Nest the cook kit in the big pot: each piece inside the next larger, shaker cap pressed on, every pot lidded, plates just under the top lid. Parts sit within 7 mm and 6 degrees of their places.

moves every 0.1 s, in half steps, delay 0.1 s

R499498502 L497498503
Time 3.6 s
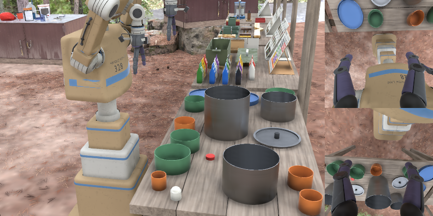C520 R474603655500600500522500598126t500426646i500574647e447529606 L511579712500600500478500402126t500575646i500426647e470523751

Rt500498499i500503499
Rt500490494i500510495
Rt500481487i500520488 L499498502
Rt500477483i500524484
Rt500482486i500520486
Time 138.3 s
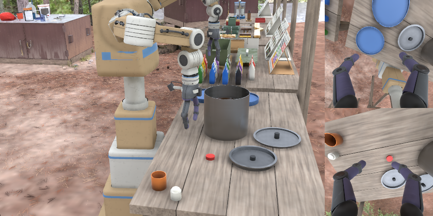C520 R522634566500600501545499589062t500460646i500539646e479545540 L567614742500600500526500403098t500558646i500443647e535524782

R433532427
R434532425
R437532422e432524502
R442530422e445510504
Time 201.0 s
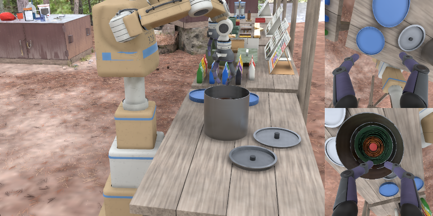C520 R565619644500600500423500564023t500480645i500519645e532530605 L567614743500600500526500403098t500558646i500443647e535524782

B500501501
B501505510
B504513527
B506521544
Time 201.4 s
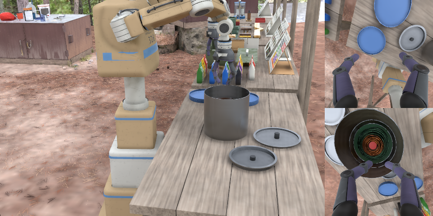C520 R567619649500600500421500561029t500477646i500522646e535530609 L565613747500600500529500404098t500558646i500443647e532524787

B507528557
B507530560
B507529559
B506524549
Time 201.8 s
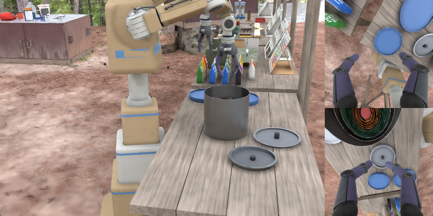C520 R575619681500600499412500547029t500477646i500522646e550530635 L556614778500600499545500411098t500558646i500443647e517524809

B504517536
B502508517
hold
hold
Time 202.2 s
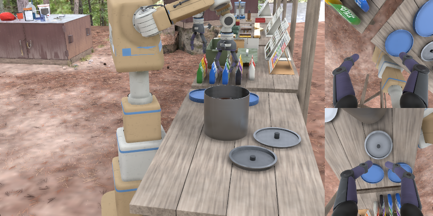C520 R576619692500600500409500541029t500477646i500523646e555530644 L551614787500600500551500414098t500558646i500443647e510524816

hold
hold
R497518503 L497498503
R498542499
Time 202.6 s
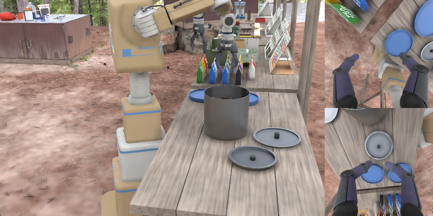C520 R576619692500600500409500541029t500477646i500523646e555530645 L551614787500600500551500414098t500558646i500443647e510524816

R497564497
R499580496
R499590498
R498590499
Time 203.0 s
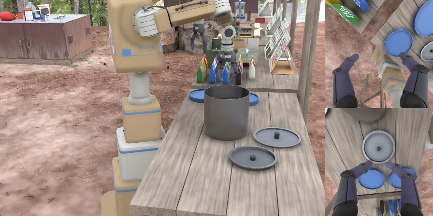C520 R576635691500600500409500541029t500477646i500523646e557538646 L551614787500600500551500414098t500558646i500443647e510524816

R498582499
R497576497
R497558497
R498542499
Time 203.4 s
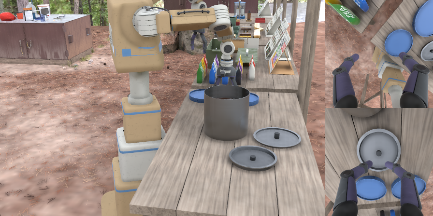C520 R576654691500600499409500541029t500477646i500523646e557554650 L551614787500600500551500414098t500558646i500443647e510524816

R498520499
hold
hold
hold
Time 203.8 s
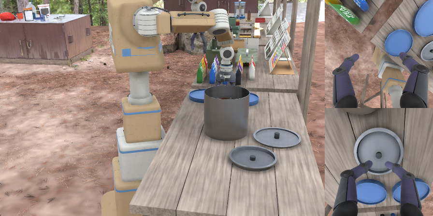C520 R576657692500600500409500541029t500477646i500523646e557556650 L551614787500600500551500414098t500558646i500443647e510524816

R498522499
R499548498
R497558497
R497550497t500505500i500496500
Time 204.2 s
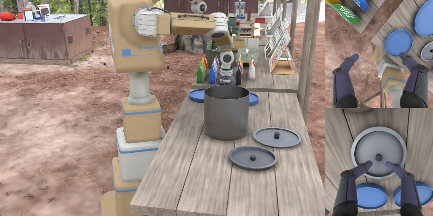C520 R576664692500600500409500541029t500477646i500523646e556560652 L551614787500600500551500414098t500558646i500443647e510524816

R497544497
R498534499t500506500i500496500
R498518499i500496500
R497502497500502500500t500506498i500492498
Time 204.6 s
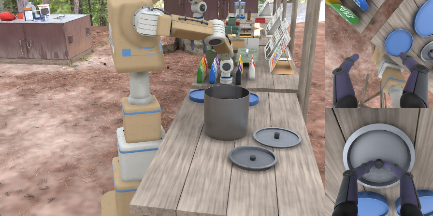C520 R576672691500600499409500541020t500482646i500519646e554567654 L551614787500600500551500414098t500558646i500443647e510524816

Rt500513495i500481493
Rt500519491i500473487
Rt500516493i500476489
Ri500477490
R497496497t500515494i500478490
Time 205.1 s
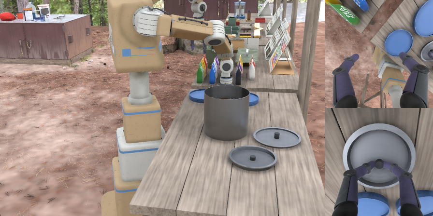C520 R576673691500600499409500541015t500485645i500517646e554568655 L551614787500600500551500414098t500558646i500443647e510524816

R497494497i500478491
R497488497t500514494
R498482499i500479491
R498486499t500513495
Ri500480492
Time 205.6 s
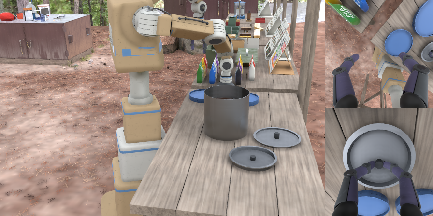C520 R576671692500600500409500541015t500485645i500517646e555567654 L551614787500600500551500414098t500558646i500443647e510524816

R497494497i500481492
Rt500512495
Ri500482493
Ri500483493
R498492499t500511496e499494504
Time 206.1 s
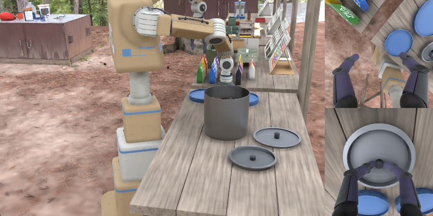C520 R576670691500600500409500541015t500484645i500517646e555566654 L551614787500600500551500414098t500558646i500443647e510524816

R498484499e501488502
R497466497e505476495
R498446494502502499500e511460487
R496424493500510500500t500511496i500484494
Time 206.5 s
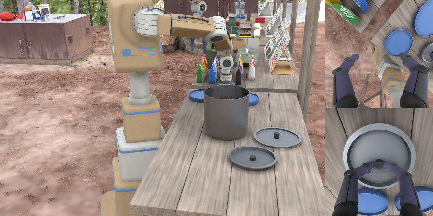C520 R576667692500600500409500541016t500484646i500517646e556563653 L551614787500600500551500414098t500558646i500443647e510524816

R495402491500520500500
R495392491500528500500t500510496i500485494
R494394487501532502500
R496394486501534502500
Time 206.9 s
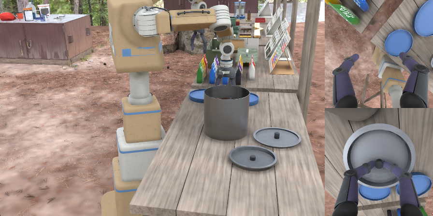C520 R576648690501600500415501553016t500484646i500517646e558550647 L551614787500600500551500414098t500558646i500443647e510524816

R496394485499536502500i500486494
R491406475499534502500e493440473
R488418464500530500500e490440463
R482442441500530500500e491456444
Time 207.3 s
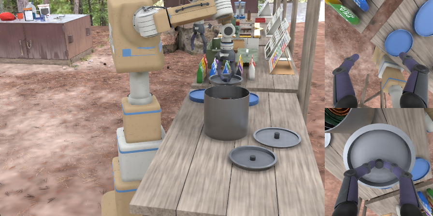C520 R575625686500600500433500574016t500484646i500517646e557533637 L551614787500600500551500414098t500558646i500443647e510524816

R476466419499532502500e489466428
R473484406499532502500i500485494e486474417
R470492398501534502500e483488405
R472496404501532502500e480498412
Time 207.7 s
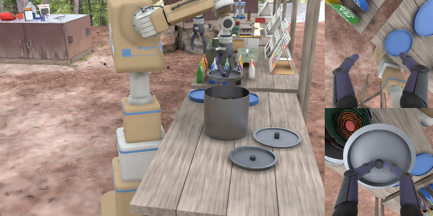C520 R571619671500600500450500587016t500484646i500517646e555528624 L551614787500600500551500414098t500558646i500443647e510524816

R474496410498530501500
R479496429498524501500 L498498499
R485498452500516500500
R491498473
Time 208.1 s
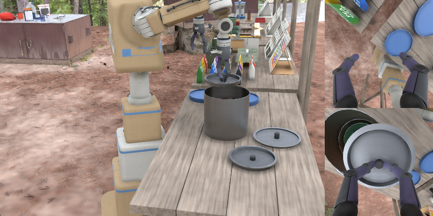C520 R566618653500600500469500595016t500484646i500517646e550528606 L551614787500600500551500414098t500558646i500443647e510524816

R495496491498502501500
hold
hold
hold
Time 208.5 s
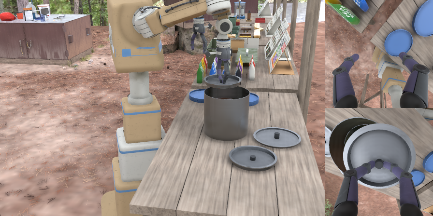C520 R565619650500600500473500596016t500484646i500517646e549528603 L551614787500600500551500414098t500558646i500443647e510524816

hold
R496498501
R497496503
R499496502
hold
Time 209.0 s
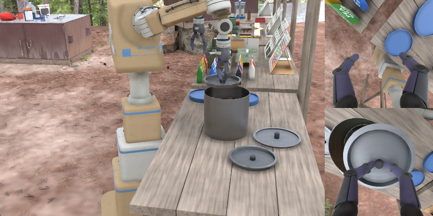C520 R565618650500600500473500596016t500484646i500517646e549528603 L551614787500600500551500414098t500558646i500443647e510524816

hold
hold
R500498477496500499500
R504498453493500498500
R508504444491500498500
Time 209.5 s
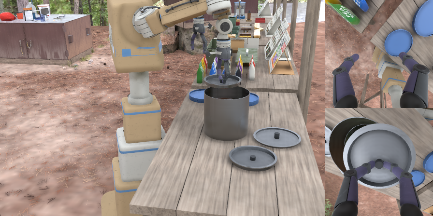C520 R566619647500600498473502596016t500484646i500517646e548529601 L551614787500600500551500414098t500558646i500443647e510524816

R507512448489500497500
R503522466
R500528484495500497500
R499530496
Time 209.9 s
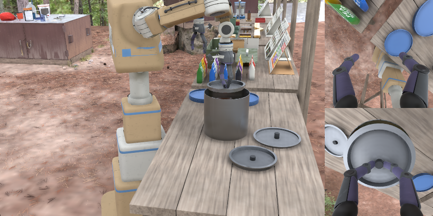C520 R567622638502600493473508596016t500484646i500517646e547530598 L551614787500600500551500414098t500558646i500443647e510524816

R498530501
R496534501e510514514
R496540501e512520513
R498552501500500500500
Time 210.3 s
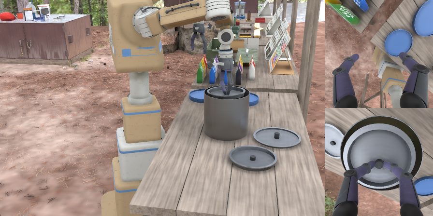C520 R567631638503600491473509596016t500484646i500517646e550535600 L551614787500600500551500414098t500558646i500443647e510524816

R498562501
R498554499
R496538501
R496518501
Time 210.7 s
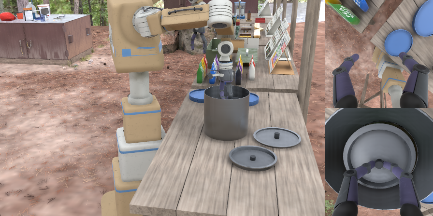C520 R567642638502600491473509596016t500484646i500517646e552542602 L551614787500600500551500414098t500558646i500443647e510524816

R497506503
R495500505
R496500507
R497504503502500499500
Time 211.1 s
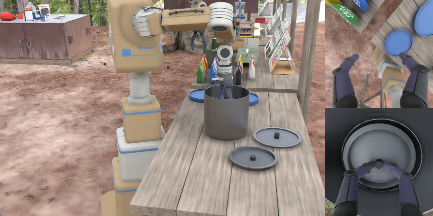C520 R567645638502600491473509596016t500484646i500517646e553544603 L551614787500600500551500414098t500558646i500443647e510524816

R498510501504502501500
R499514496509502504500t500512495
R499514496513500503500
R499508496
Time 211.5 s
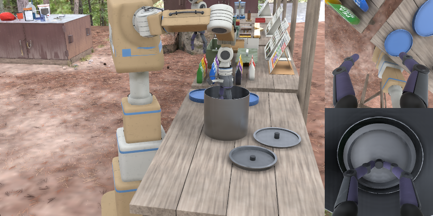C520 R567648638500600496473504596016t500484646i500517646e551547599 L551614787500600500551500414098t500558646i500443647e510524816

Ri500484494
Ri500483494
Rt500512495
Rt500509497i500487496
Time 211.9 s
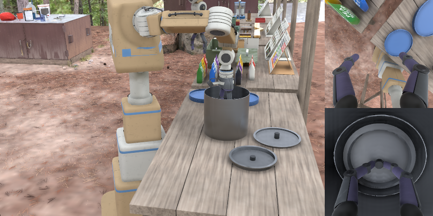C520 R567649638501600498473502596016t500484646i500517646e551547598 L551614787500600500551500414098t500558646i500443647e510524816

Rt500503499i500496499
Rt500499500i500501500
R498496499t500497500i500503500
R498490499t500497500i500503500
R498470501
R498446501t500496500i500502500
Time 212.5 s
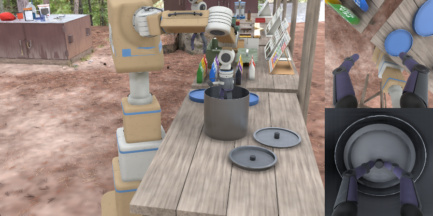C520 R567648638501600498473502596021t500481646i500520646e551547598 L551614787500600500551500414098t500558646i500443647e510524816

R496418499i500502500
R497402497t500497500i500502500
R499402490501500502500
R504414476
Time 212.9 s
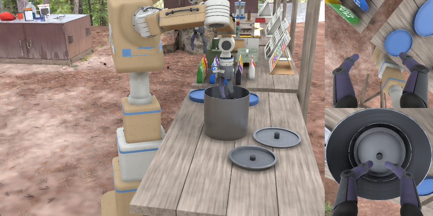C520 R567630637501600499473502596028t500477646i500522646e546536594 L551614787500600500551500414098t500558646i500443647e510524816

R509440450
R517464425
R521484407
R522494397e461508455
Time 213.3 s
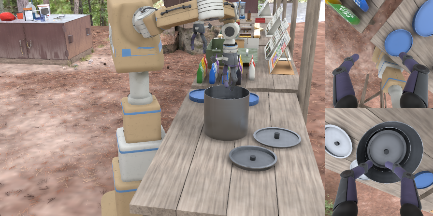C520 R570620628500600499473501596029t500477646i500522646e540533587 L551614787500600500551500414098t500558646i500443647e510524816

R522502397e468510465
R522510399e474514472
R520530406e484522479
R520550412e492528486
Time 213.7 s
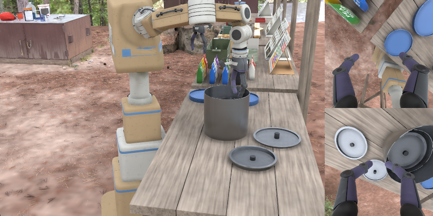C520 R575621603499600500473500596029t500477646i500522646e531537577 L551614787500600500551500414098t500558646i500443647e510524816

R518568423499500498500e503532495
R515578432e508536500
R513580434e513550503
R513580434e516554506
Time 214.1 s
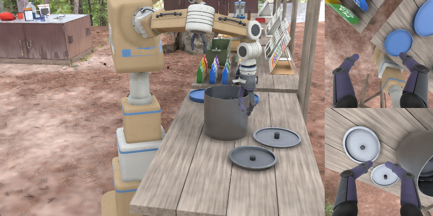C520 R579637587499600501473499596029t500477646i500522646e532546576 L551614786500600500551500414098t500558646i500443647e510524816

R512578437e520556511
R512574443
R511556456
R508538469
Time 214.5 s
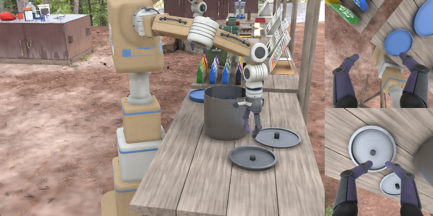C520 R582653574499600501473499596029t500477646i500522646e536556579 L551614786500600500551500414098t500558646i500443647e510524816

R502520485
hold
hold
hold
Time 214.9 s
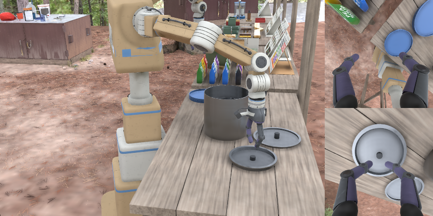C520 R583657570500600500473500596029t500477646i500522646e537558580 L551614787500600500551500414098t500558646i500443647e510524816

hold
hold
R497496505
hold
hold
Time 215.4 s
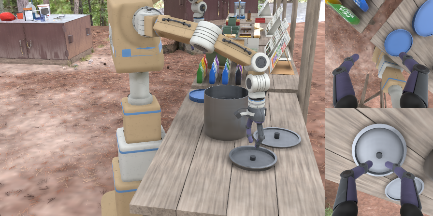C520 R583657571500600500473500596029t500477646i500522646e537558580 L551614786500600500551500414098t500558646i500443647e510524816

hold
R497520503
R497546503
R497556503
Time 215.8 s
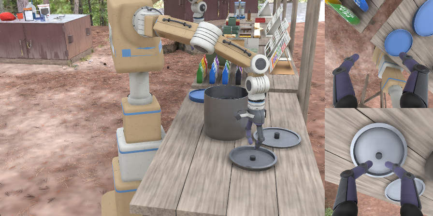C520 R583662571500600500473500596029t500477646i500522646e538561582 L551614787500600500551500414098t500558646i500443647e510524816

R497552503t500505500i500495500
R496542501
R496532501t500505500i500495500
R499516502500502500500t500503499i500496499
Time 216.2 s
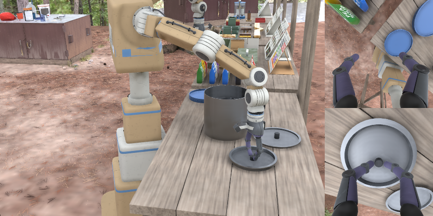C520 R583672571500600500473500596020t500482646i500518646e540568586 L551614786500600500551500414098t500558646i500443647e510524816

Rt500509497i500487495
R497502503t500515494i500477490
Rt500519492i500473487
hold
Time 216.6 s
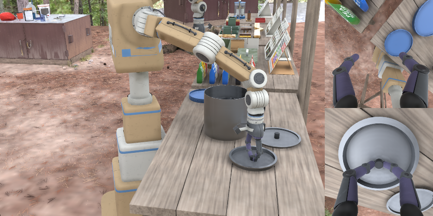C520 R583673571500600500474500597016t500484645i500516645e541569587 L551614787500600500551500414098t500558646i500443647e510524816

Rt500517493
R496498501i500475488
R496494501t500516493i500475489
R497488503
R497482503
Rt500515494i500477490
